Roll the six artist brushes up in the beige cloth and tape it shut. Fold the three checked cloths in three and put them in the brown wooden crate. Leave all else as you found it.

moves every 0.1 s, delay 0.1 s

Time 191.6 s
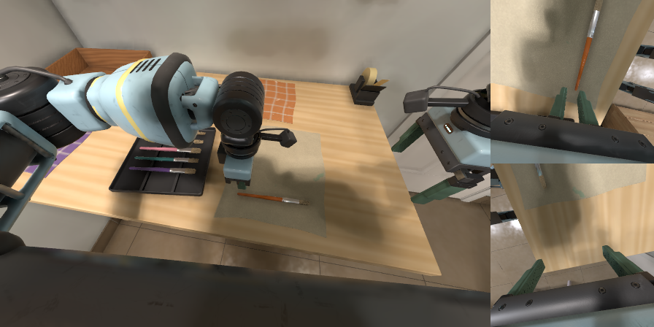C555 R582577296499600500518500598110e638537245 L495596303500600500485500401021e418545303 E505555

L461501510500498500500
L460499510500498500503
L461500510500498501500
L461500510500497501500
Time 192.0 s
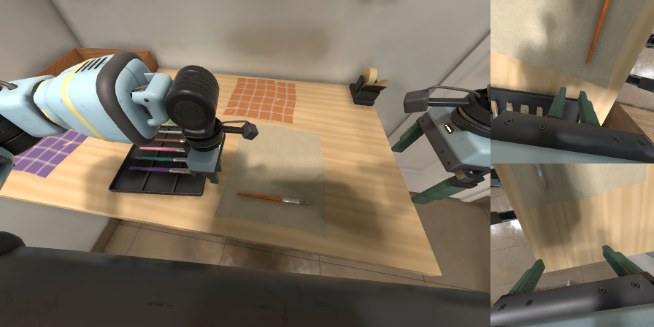C555 R582577295499600500518500598110e638537245 L478596307500600500488500401024e402545297 E505555

L461500511
L461500510500498500500e469497481
L462500510500498500500e470497480
L465500509500498500503e474498481
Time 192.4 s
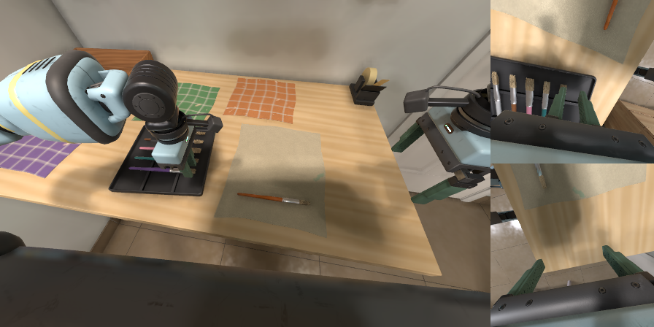C555 R582577296499600500518500598110e638537245 L462596311500600500492500400024e387544289 E505555

L467502509500498501500e477499482
L469504508500498501500
L472506507
L476509506500499500500
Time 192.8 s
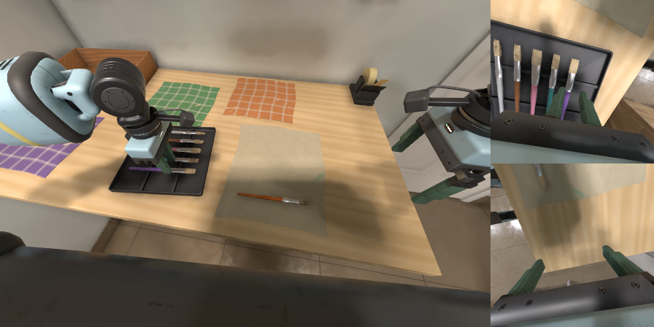C555 R582577296499600500518500598110e638537245 L448597315500600500494500400027e379545282 E505555

L482512505
L489514503500499500500
L495515501
L498516500
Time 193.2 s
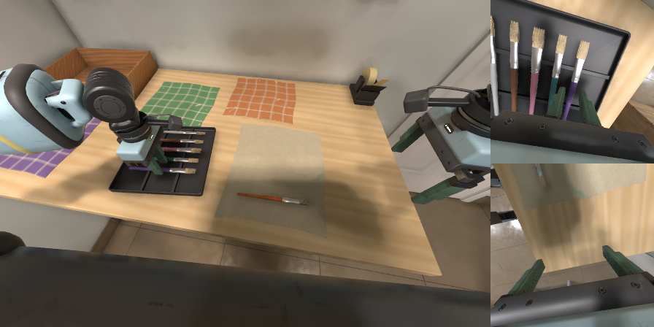C555 R582577295499600500518500598110e638537245 L443603316500600500496500400027e375547278 E505555

L500514500
L501510500
L501506500
L500502500
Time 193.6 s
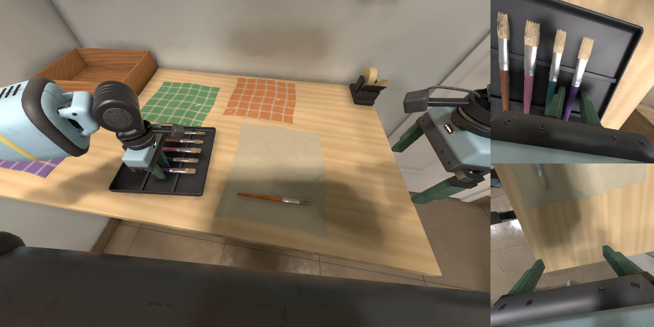C555 R582577295499600500518500598110e638537245 L443607316500600500496500400027e376549278 E505555

hold
hold
L500500500500500500495
hold
L500500500500500500495
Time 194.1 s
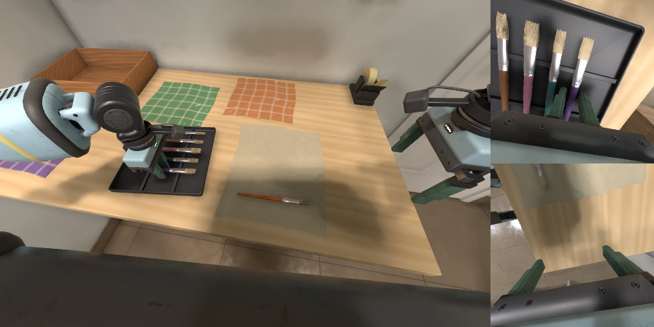C555 R582577295499600500518500598110e638537245 L443607316500600500496500400022e376549278 E505555

hold
L500500500500500500495
hold
L500500500500500500496
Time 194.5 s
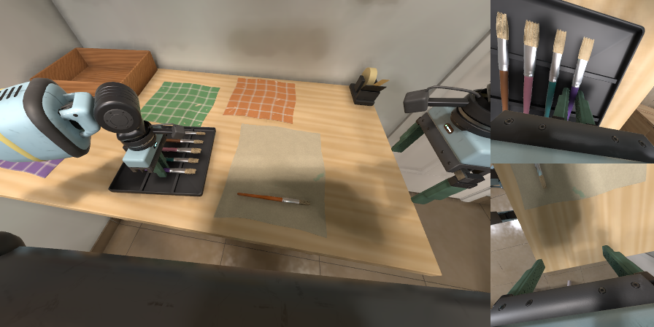C555 R582577295499600500518500598110e638537245 L443607316500600500496500400013e376549278 E505555

hold
L500500500500500500497
hold
hold
L500500500500500500497
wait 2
L500492500
L501483500
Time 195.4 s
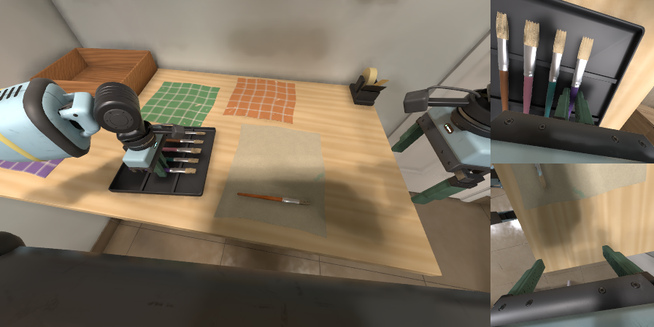C555 R582577295499600500518500598110e638537245 L443606316500600500496500400011e376549278 E505555

L504480500
L508482499e505490506
L515485497500501500500
L522488496
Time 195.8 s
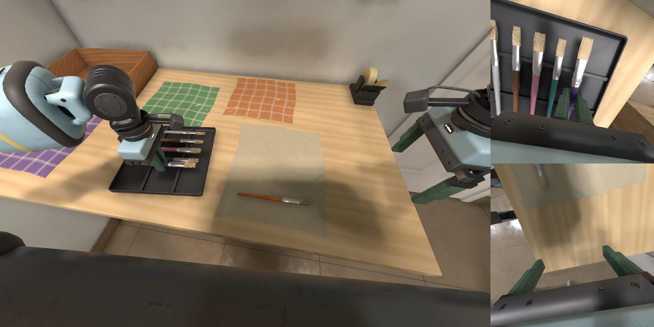C555 R582577295500600500518500598110e638537245 L447598315500600500495500400011e377545280 E505555

L528491495500502500500
L530494494
L533497494500502500500
L535499493500502500500
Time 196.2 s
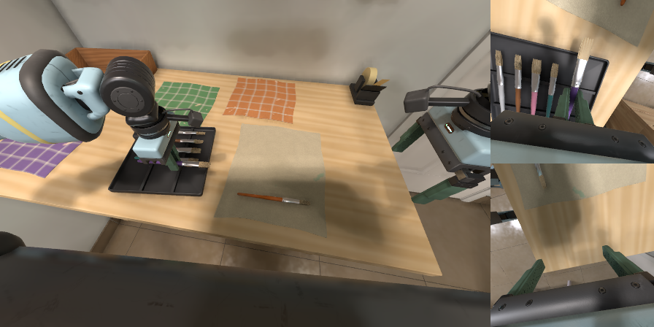C555 R582577295500600500518500598110e638537245 L459595313500600500493500400011e386545288 E505555

L537501493500502500500e529499520
L538501493500502500500e530498519
L540500493500502500500e535499519
L540500492499502500500e535501517
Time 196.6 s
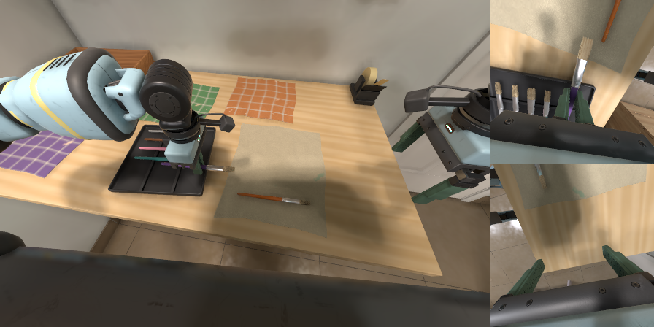C555 R582577295500600500518500598110e638537245 L476596310499600500490500401011e400544297 E505555

L540500492499502499500e536501515
L540500492500502499500
L540500493500502500500
L539500493500502500500
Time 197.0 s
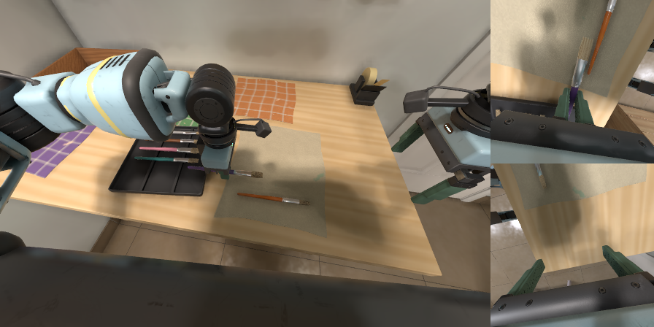C555 R582577295500600500518500598110e638537245 L493596307500600500487500401011e416545303 E505555

L537500493500502500500
L536500493500502499500
L534502493500502499500
L530504494501502500500e530499502
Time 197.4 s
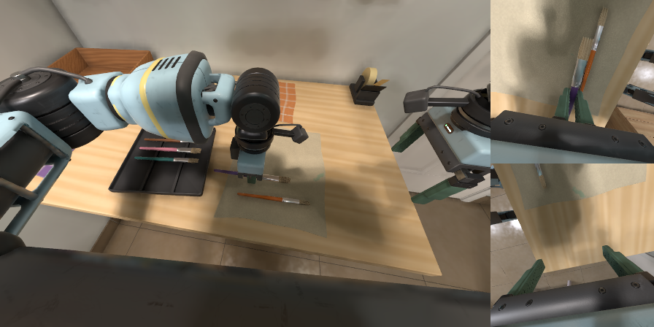C555 R582577295500600500518500598110e638537245 L509596304500600500484500401011e431546305 E505555

L527507495e527498501
L524509496500501500500e524502500
L518513496
L511515498500501499500
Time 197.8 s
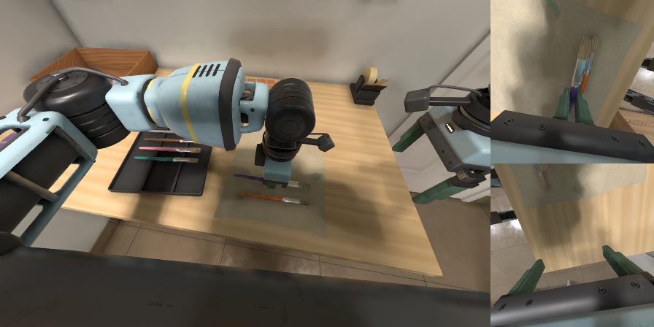C555 R582576295500600500518500598110e638537245 L519600301499600500482500402011e442546305 E505555

L505517499
L501518500
L500514500
L500508500
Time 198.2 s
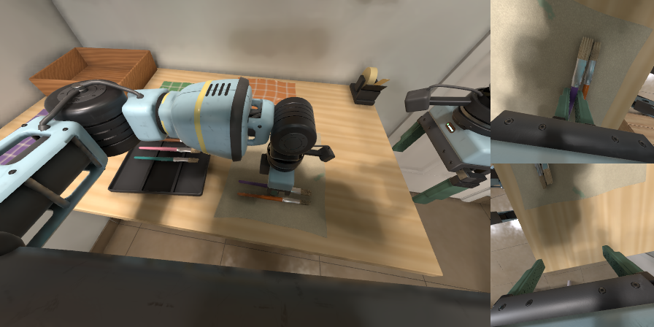C555 R582576295499600500518500598110e638537245 L520607301500600500481500402011e443550305 E505555

L500504500
hold
hold
hold
L500500499500500501506
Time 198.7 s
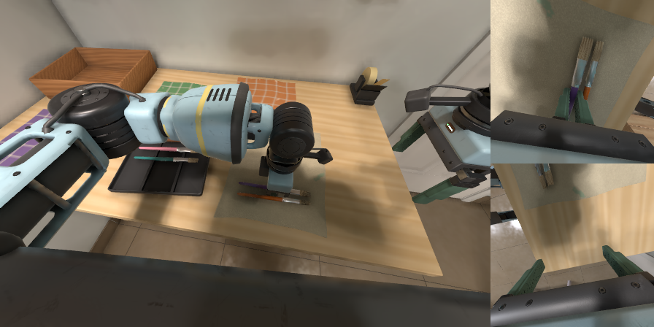C555 R582576295499600500518500598110e638537245 L520608301500600500481500402011e443551304 E505555

L500499499
hold
hold
hold
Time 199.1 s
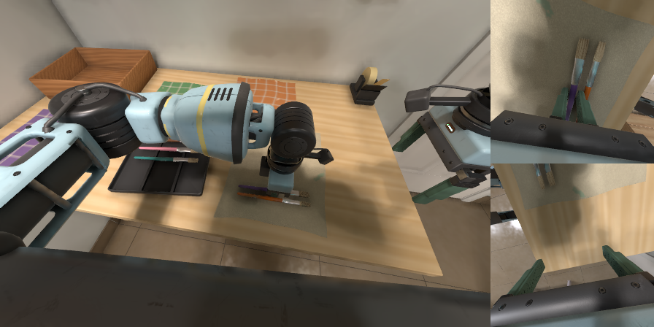C555 R582576295499600500518500598110e638537245 L520607301499600500481500402017e443551304 E505555

L500490500
L499481500
L496478501
L492480503
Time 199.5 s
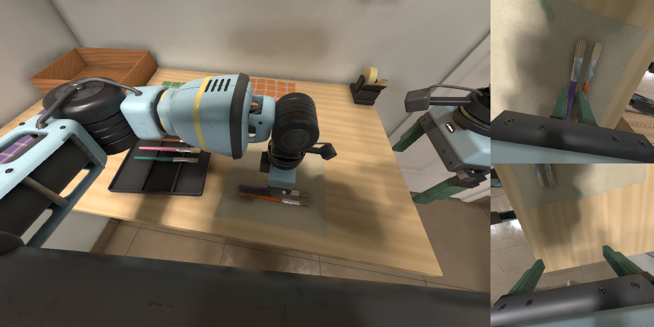C555 R582576295499600500518500598110e638537245 L519601301499600500481500402017e442548305 E505555

L485483505500499500500
L478486507500499500503
L473491509500498500500e473492500
L470494510
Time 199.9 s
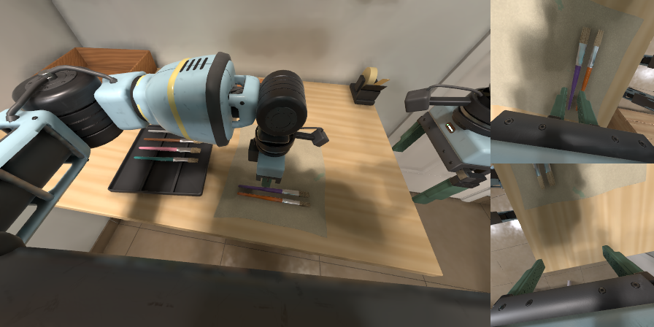C555 R582576295499600500518500598110e638537245 L511595304499600500483500401020e434544305 E505555

L468498510500498500500
L466500511
L463500512500498500500
L461500512499498500503
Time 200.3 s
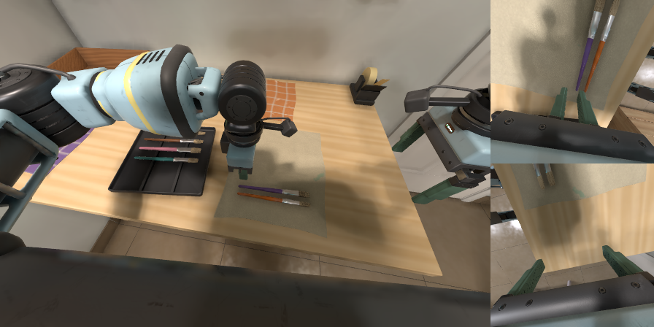C555 R582577295499600500518500598110e638537245 L496594309500600500486500401020e419544303 E505555

L461501512499498500500
L460501513500498500500e464497488
L460500513500498500500
L460500513500498500500
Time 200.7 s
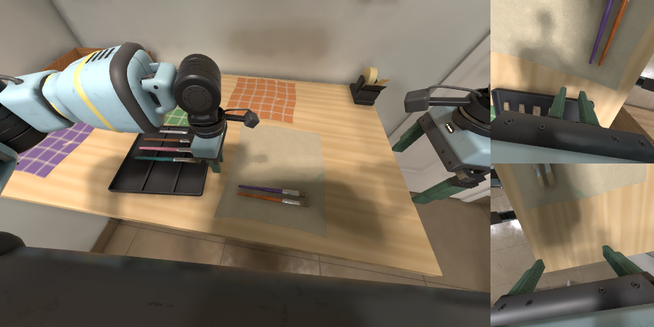C555 R582577295499600500518500598110e638537245 L479595314500600500489500401023e403544298 E505555

L461501512500498501500
L462500512500498501500
L463500512500498500503
L464500512500498500500
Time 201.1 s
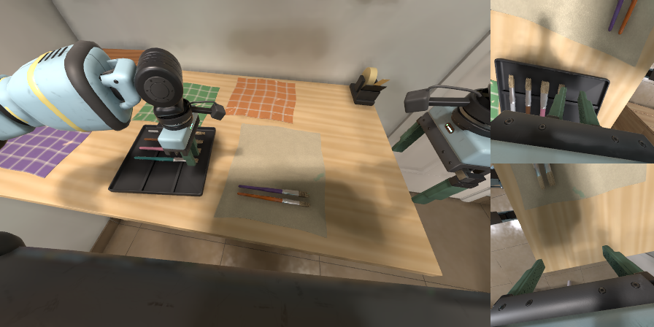C555 R582577295499600500518500598110e638537245 L462595320500600499492499400023e390545291 E505555

L467502511500498500500e479497485
L469503510
L472506509501499500500
L476509507500498501500
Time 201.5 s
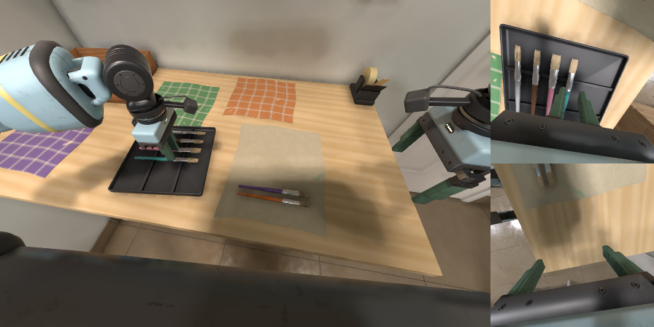C555 R582577295499600500518500598110e638537245 L449596324501600500494500400026e382544285 E505555

L482512505
L489514504
L495516502
L498516500
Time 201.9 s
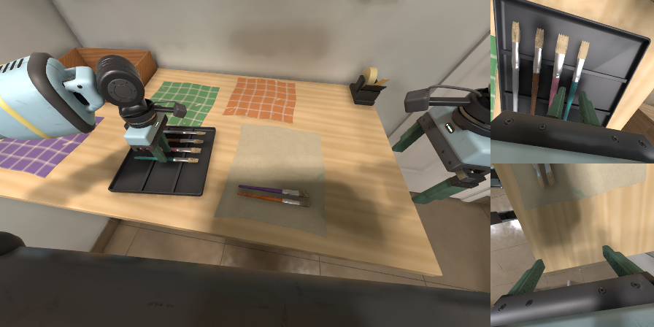C555 R582577295499600500518500598110e638537245 L444602326500600499495499400026e380547282 E505555

L500513500
L500510500
L500505500
hold
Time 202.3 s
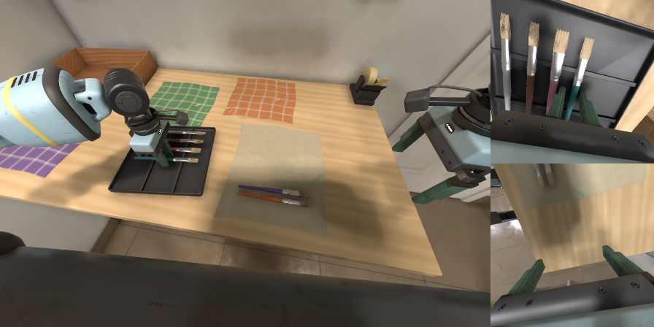C555 R582577295499600500518500598110e638537245 L443606326500600499495499400026e380549282 E505555

hold
L500500500500500500495
hold
L500500500500500500495
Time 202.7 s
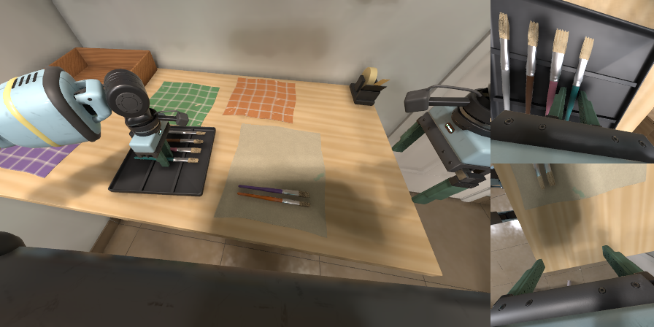C555 R582577295499600500518500598110e638537245 L443606326500600499495499400021e380549282 E505555

L500500500500500500495
L500500500500500500495
L500500500500500500495
L500500500500500500496
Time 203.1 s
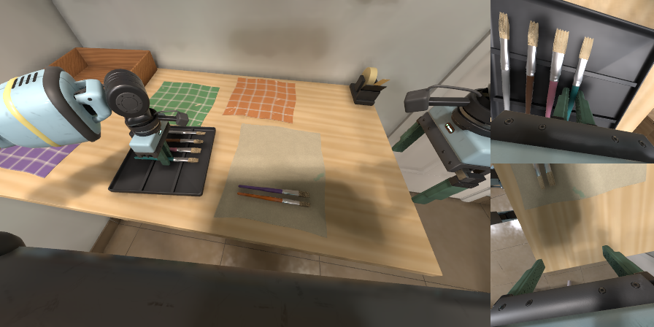C555 R582577295499600500518500598110e638537245 L443606326500600499495499400012e380549282 E505555

L500500500500500500497
hold
L500500500500500500497
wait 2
L500492500
L501484500
L504481499
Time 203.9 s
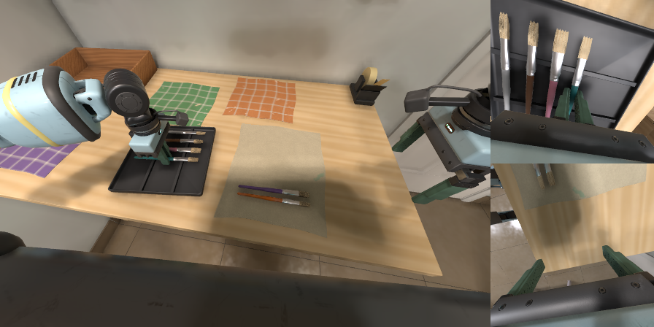C555 R582577295499600500518500598110e638537245 L443604325500600499495499400011e380548282 E505555

L509483498e502490503
L516486497500501500500
L522488495
L527492493500501500500
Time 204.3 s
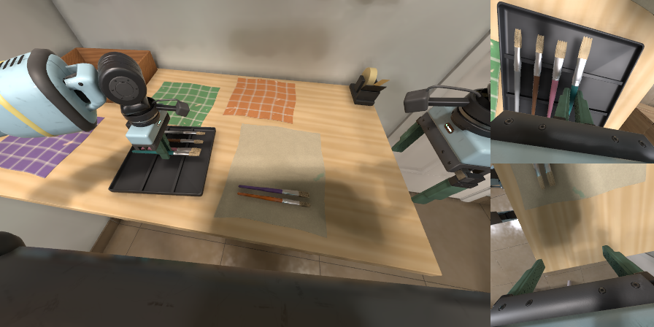C555 R582577296500600500518500598110e638537245 L448598325500600500494500400011e383545286 E505555

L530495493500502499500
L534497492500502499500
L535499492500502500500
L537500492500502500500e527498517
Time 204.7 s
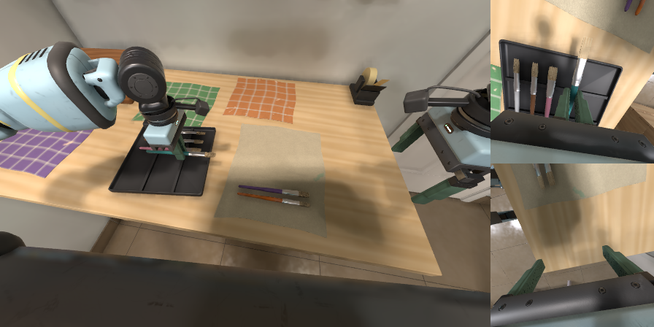C555 R582577295500600500518500598110e638537245 L462595321500600500492500400011e392545292 E505555

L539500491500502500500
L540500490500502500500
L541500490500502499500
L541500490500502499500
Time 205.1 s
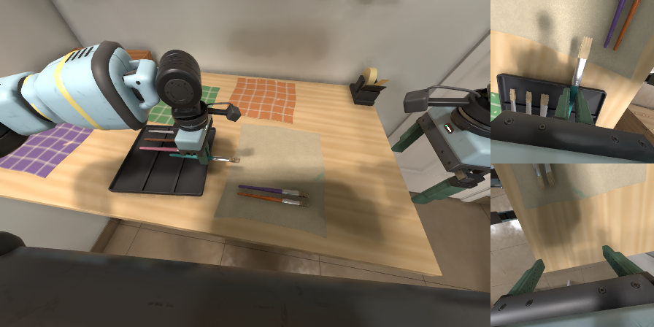C555 R582577295500600500518500598110e638537245 L478596317500600500489500401011e405545299 E505555

L541500490500502500500
L540500491500502500500e537497511
L539499491500502500500
L537499491501502500500
